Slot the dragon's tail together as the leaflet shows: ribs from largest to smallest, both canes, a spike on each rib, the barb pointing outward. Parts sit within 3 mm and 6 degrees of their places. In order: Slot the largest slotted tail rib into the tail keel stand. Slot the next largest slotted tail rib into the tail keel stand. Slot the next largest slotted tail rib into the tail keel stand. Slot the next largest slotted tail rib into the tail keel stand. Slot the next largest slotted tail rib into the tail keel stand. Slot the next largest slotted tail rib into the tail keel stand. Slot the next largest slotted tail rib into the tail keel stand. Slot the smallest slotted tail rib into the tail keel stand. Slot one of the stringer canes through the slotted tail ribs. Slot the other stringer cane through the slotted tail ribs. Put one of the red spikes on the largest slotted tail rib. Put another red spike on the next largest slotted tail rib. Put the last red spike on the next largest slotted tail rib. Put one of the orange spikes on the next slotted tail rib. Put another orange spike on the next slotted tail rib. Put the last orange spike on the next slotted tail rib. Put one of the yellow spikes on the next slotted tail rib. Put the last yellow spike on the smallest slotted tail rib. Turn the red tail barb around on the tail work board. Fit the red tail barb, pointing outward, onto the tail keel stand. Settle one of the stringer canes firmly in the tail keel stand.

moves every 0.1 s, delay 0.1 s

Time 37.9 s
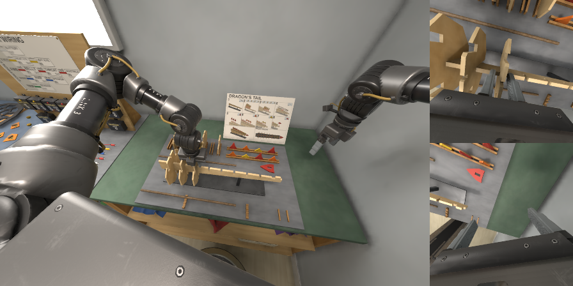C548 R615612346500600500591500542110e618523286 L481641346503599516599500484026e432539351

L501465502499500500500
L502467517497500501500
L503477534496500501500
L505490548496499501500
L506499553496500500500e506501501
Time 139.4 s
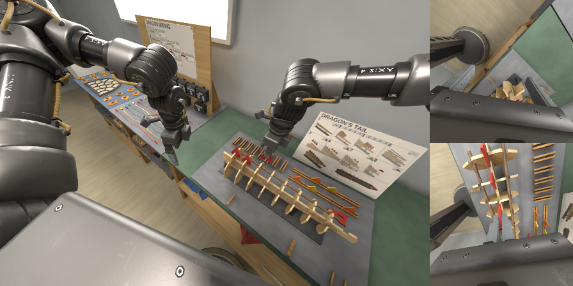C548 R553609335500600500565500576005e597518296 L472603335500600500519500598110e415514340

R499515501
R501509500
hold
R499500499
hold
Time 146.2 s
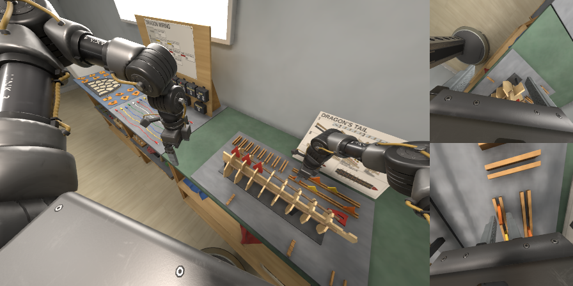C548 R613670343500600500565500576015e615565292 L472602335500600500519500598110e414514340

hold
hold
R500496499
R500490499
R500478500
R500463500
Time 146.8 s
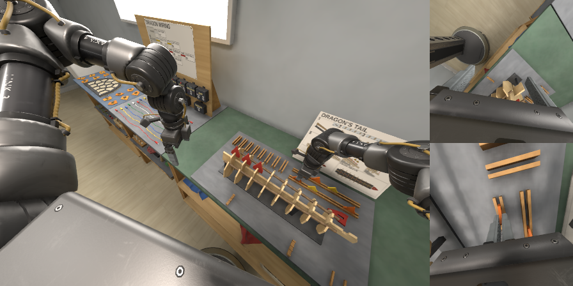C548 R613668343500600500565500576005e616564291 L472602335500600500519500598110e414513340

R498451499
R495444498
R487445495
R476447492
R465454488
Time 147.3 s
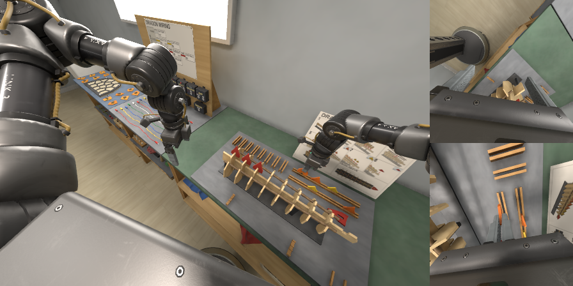C548 R611646342501600501565499576005e622547289 L472602335500600500519500598110e414514340

R458461485
R453466483
R450470482
R449472483e485478506
R448472483e480472507
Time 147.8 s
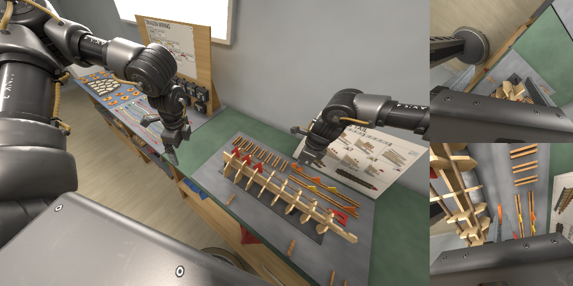C548 R591626336501600501565499576005e621534287 L472602335500600500519500598110e414514340

R448473482e476472508
R448474482e476477508
R456483484e479487508
R469497489
R483510494
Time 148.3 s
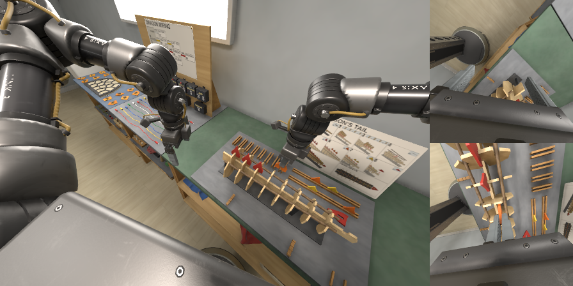C548 R567614327501600500565499576005e611523291 L472602335500600500519500598110e415514340

R494515498
R499513499
hold
hold
hold
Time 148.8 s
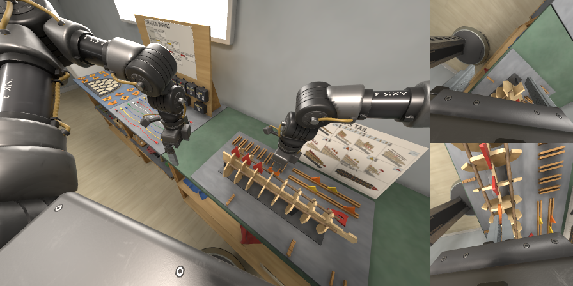C548 R562619326500600500565500576005e608526293 L472602335500600500519500598110e414513340

R500500500
hold
R501506501
R500511500
R500515500
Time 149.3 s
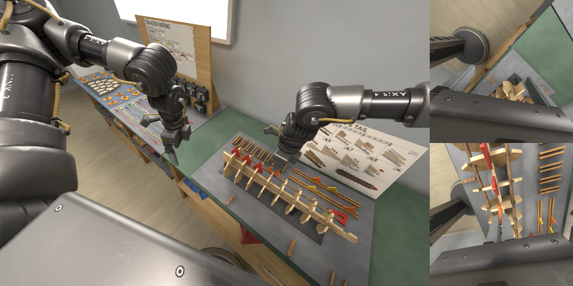C548 R562619326500600500565500576005e608527294 L472602335500600500519500598110e414513340

R500515500
R500515500
R500513499
R500512499
R500512500
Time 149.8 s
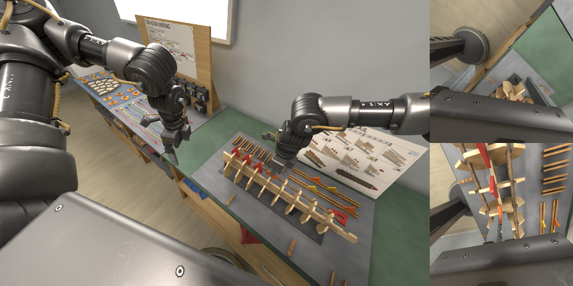C548 R562626326500600500565500576005e608532295 L472602335500600500519500598110e414513340

R500512500
R500510500
R500507500
hold
hold
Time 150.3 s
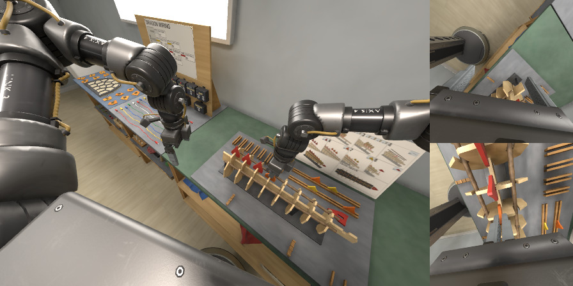C548 R562631326500600500565500576005e608535296 L472602335500600500519500598110e414513340

hold
hold
R500503500500499500519
hold
hold
R501501500
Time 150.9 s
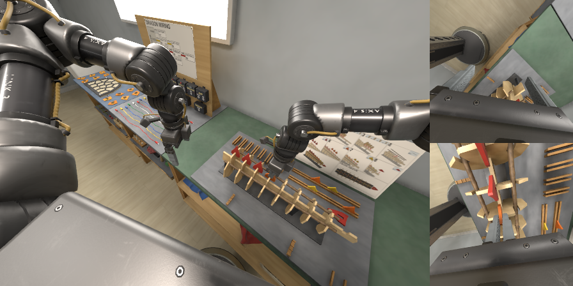C548 R562631326500600500564500577015e608536296 L472602335500600500519500598110e414514340

hold
hold
R500496499
R500491500
R500480500
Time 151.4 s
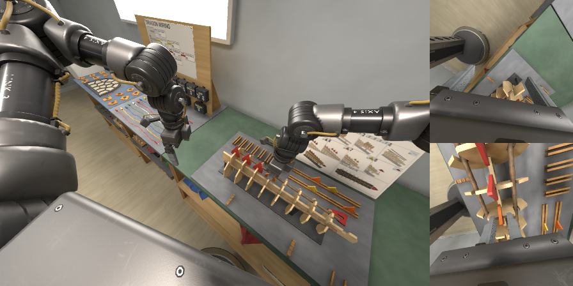C548 R562631326500600500564500577024e608536296 L472602335500600500519500598110e414513340

R501467500
R512467502
R530483506
R545503509e524500486
R552518511e525509487
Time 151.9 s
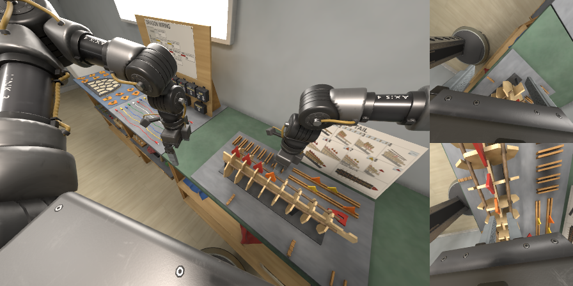C548 R567620327501600500564499577024e612528292 L472602335500600500519500598110e415513340

R552525511e524515488
R550527511e520516490
R549526510500500500500
R549525510
R550526510
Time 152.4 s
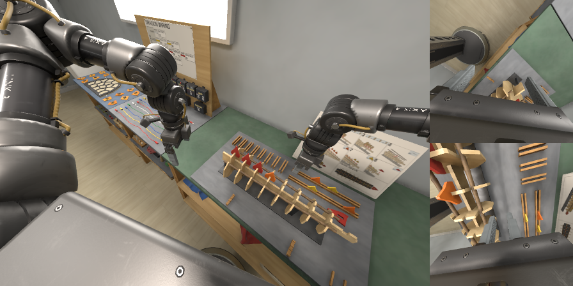C548 R592631332500600500564500577024e622534286 L472602335500600500519500598110e414514340

R550526511
R551527511
R550526510
R549525511e503527500
R550526510
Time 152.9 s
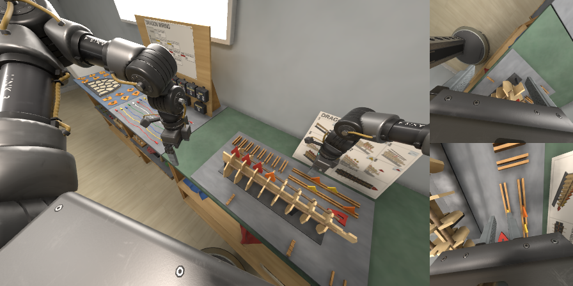C548 R617644337500600499564501577024e626544284 L472602335500600500519500598110e414514340

R546527510
R540528509e488535509
R526526506
R512522502
R502514501
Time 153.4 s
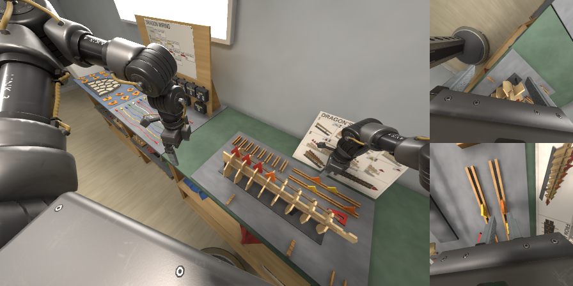C548 R637657341500600499564501577024e623559287 L472602335500600500519500598110e414513340

hold
hold
hold
hold
hold
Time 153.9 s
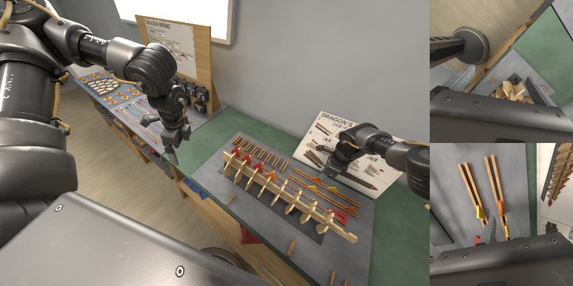C548 R638661341500600500564500577024e622563288 L472602335500600500519500598110e414513340

hold
R499500501
hold
hold
hold
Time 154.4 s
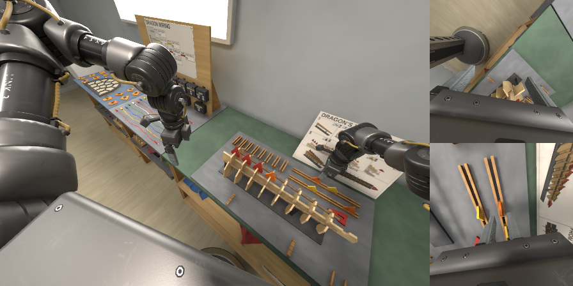C548 R638661342500600500564500577024e621563288 L472602335500600500519500598110e414513340

R500504500
R500510500
R500516499
R500519499500501500500
R500518500
R500514500
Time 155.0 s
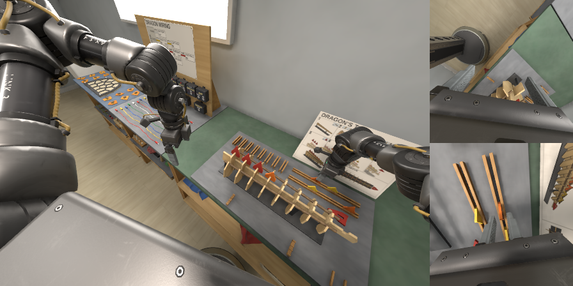C548 R638666342500600500565500576024e619567289 L472602335500600500519500598110e414513340

hold
R500502499
hold
R500500500500500500476
hold
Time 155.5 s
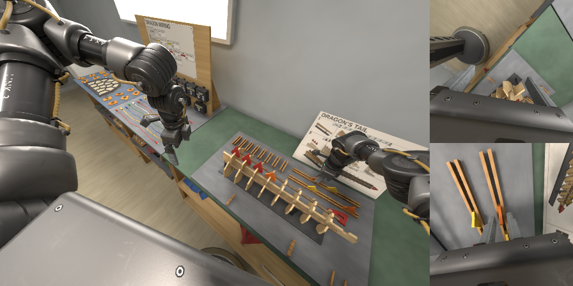C548 R638670342500600500565500576024e617571290 L472602335500600500519500598110e414513340

hold
hold
hold
hold
R500496500
R500490500
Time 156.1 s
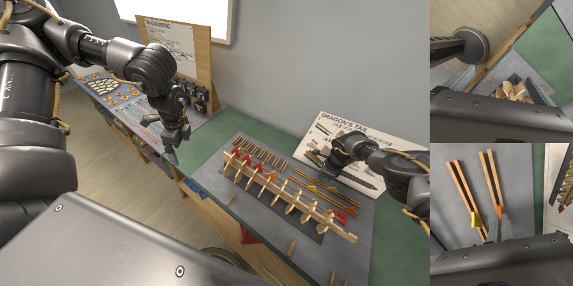C548 R638670342500600500565500576005e617571290 L472602335500600500519500598110e414513340

R500478500
R500465499
R495454498
R486450493
R473453489
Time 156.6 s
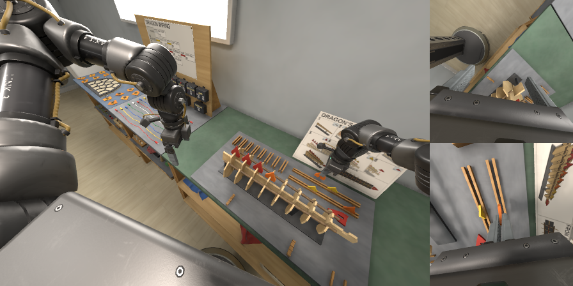C548 R637655341500600500565500576005e623560287 L472602335500600500519500598110e414513340

R463459485
R456466482
R452470480
R451473480
R451474480
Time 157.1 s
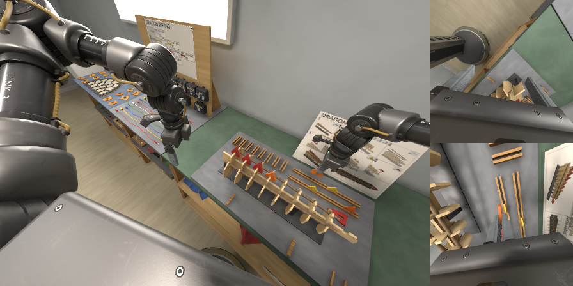C548 R617636334500600501565499576005e632544280 L472602335500600500519500598110e414513340

R451474480e495477501
R450473480e491474504
R449473479e487472506
R449473480e482469508
R450474480e480471509
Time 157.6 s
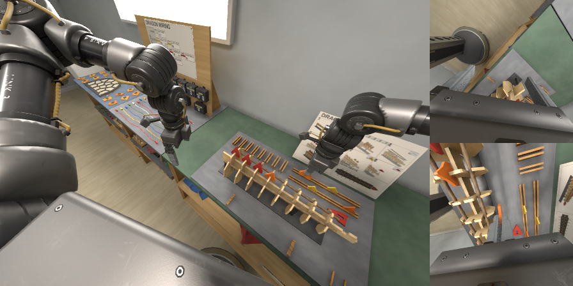C548 R594623324500600501565499576005e630533280 L472602335500600500519500598110e414513340

R451474480e480475509
R458483483
R471498488
R484511493
R494516497
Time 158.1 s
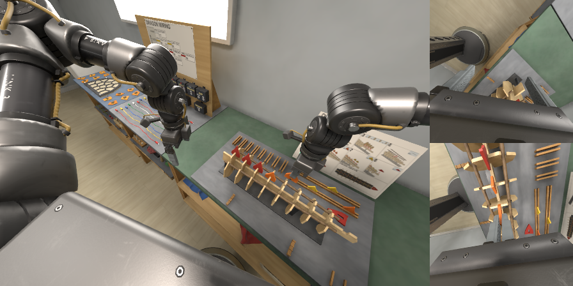C548 R575616317500600500565500576005e621523284 L472602335500600500519500598110e415514340

R499513499
hold
hold
hold
hold
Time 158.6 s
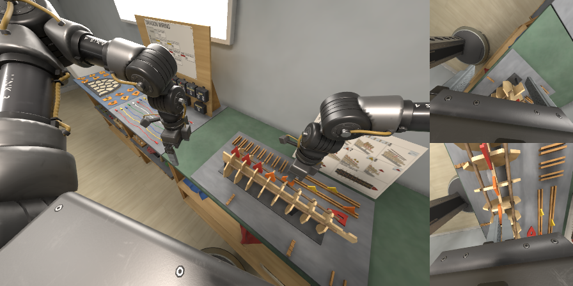C548 R573620316500600500565500576005e620526286 L472602335500600500519500598110e414514340

hold
R501505500
R501511500
R500516500
R499516500
